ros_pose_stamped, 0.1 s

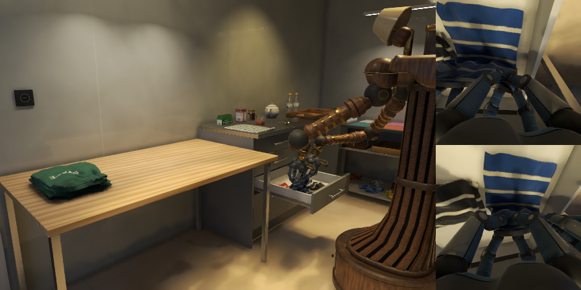R 600 -47 595, 22 23 -95, 65 69 32, 4, tips 0 -12 175, 9 -3 173, -3 11 174, -13 2 174. L 611 81 594, 23 -3 -97, -68 71 -18, 0, tips 0 5 180, 11 -1 181, -3 -13 182, -14 -8 180. Base. Camera -430 1926 1319, 68 -70 -22, -72 -70 0
right_pose: {position: {x: 0.5998, y: -0.0469, z: 0.5949}, orientation: {x: 0.362, y: 0.918, z: 0.148, w: 0.063}}
right_gripper: {position: 0.0039}
right_thumb: {thumb_x: 0.0000, thumb_y: -0.0124, thumb_z: 0.1748}
right_index: {index_x: 0.0094, index_y: -0.0026, index_z: 0.1730}
right_middle: {middle_x: -0.0026, middle_y: 0.0111, middle_z: 0.1741}
right_ring: {ring_x: -0.0127, ring_y: 0.0022, ring_z: 0.1741}
left_pose: {position: {x: 0.6113, y: 0.0808, z: 0.5944}, orientation: {x: -0.378, y: 0.919, z: -0.059, w: 0.099}}
left_gripper: {position: 0.0000}
left_thumb: {thumb_x: 0.0000, thumb_y: 0.0053, thumb_z: 0.1805}
left_index: {index_x: 0.0110, index_y: -0.0014, index_z: 0.1814}
left_middle: {middle_x: -0.0026, middle_y: -0.0135, middle_z: 0.1821}
left_ring: {ring_x: -0.0142, ring_y: -0.0077, ring_z: 0.1801}
base: {forward: 0.0000, left: 0.0000, turn_left: 0.000}

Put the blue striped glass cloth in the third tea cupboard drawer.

right_pose: {position: {x: 0.5959, y: -0.0469, z: 0.5854}, orientation: {x: 0.359, y: 0.917, z: 0.155, w: 0.079}}
right_gripper: {position: 0.0000}
right_thumb: {thumb_x: 0.0000, thumb_y: 0.0106, thumb_z: 0.1580}
right_index: {index_x: -0.0224, index_y: 0.0000, index_z: 0.1467}
right_middle: {middle_x: -0.0003, middle_y: -0.0218, middle_z: 0.1466}
right_ring: {ring_x: 0.0212, ring_y: 0.0002, ring_z: 0.1474}
left_pose: {position: {x: 0.6085, y: 0.0806, z: 0.5849}, orientation: {x: -0.377, y: 0.916, z: -0.067, w: 0.119}}
left_thumb: {thumb_x: 0.0000, thumb_y: -0.0309, thumb_z: 0.1535}
left_index: {index_x: -0.0376, index_y: -0.0001, index_z: 0.1377}
left_middle: {middle_x: -0.0004, middle_y: 0.0383, middle_z: 0.1377}
left_ring: {ring_x: 0.0344, ring_y: -0.0003, ring_z: 0.1396}
base: {forward: 0.0000, left: 0.0001, turn_left: 0.000}
